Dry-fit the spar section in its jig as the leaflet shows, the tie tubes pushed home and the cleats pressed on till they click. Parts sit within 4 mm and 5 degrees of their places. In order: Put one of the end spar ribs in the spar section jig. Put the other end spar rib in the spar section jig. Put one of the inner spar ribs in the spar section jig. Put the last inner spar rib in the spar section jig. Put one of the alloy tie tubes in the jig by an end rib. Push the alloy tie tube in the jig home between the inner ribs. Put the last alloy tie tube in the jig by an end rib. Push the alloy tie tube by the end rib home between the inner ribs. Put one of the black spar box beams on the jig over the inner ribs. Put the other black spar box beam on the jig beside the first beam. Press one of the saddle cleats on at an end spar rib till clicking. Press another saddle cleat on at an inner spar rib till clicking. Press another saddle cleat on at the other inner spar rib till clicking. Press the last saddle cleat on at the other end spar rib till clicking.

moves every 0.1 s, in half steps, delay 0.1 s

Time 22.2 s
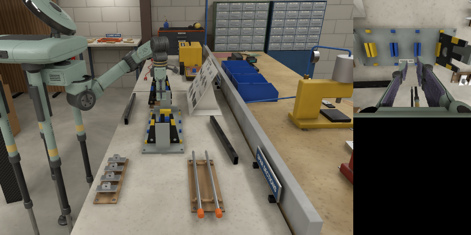C524 R476614564501600498501498400022e431586633

R490500611e421490555
R490500611503500500500e423492547
R491500613e424494541
R491500613e430504539
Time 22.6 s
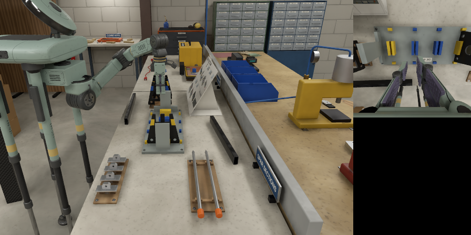C524 R474614588500600499501499400022e415586646

R490498611e431498531
R491500613e431492524
R491500613e441500521
R490500614e450508519
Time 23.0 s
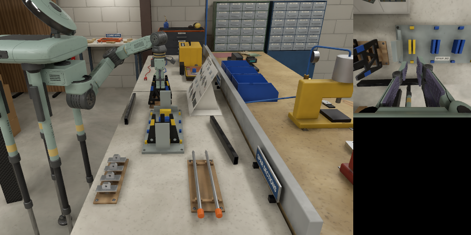C524 R472614612500600499501499400022e400585653

R490500611e448494511
R490500611e455490506
R491500613
R491500616
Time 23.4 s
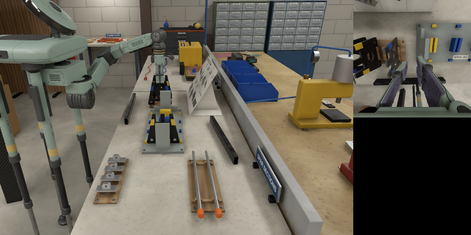C524 R470613636500600499501499400022e389585656

R491500613
R490500611
R492502608e489484495
R491502603e495480494
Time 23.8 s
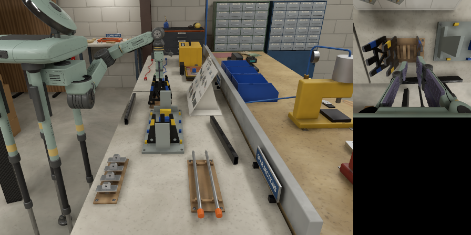C524 R468614661500600499501499400022e385588658

R494498579e502490496
R496500552
R501500524
R501500512
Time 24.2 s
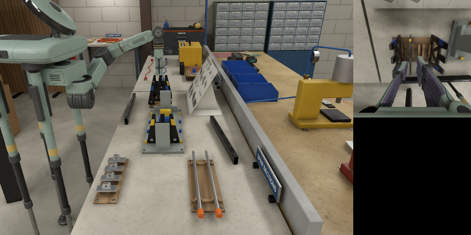C524 R466614676500600499501499400022e384586657

hold
hold
hold
hold
hold
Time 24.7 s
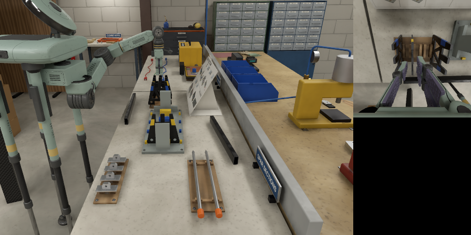C524 R467614677500600499501499400022e385586657

R502516499501498502500
R503534498
R502546499
R502550499
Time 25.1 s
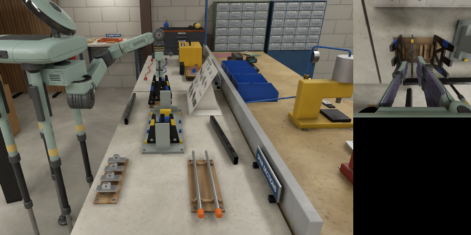C524 R467618676500600500502500400022e384587658

R500546500
R500536500
R500520500
hold
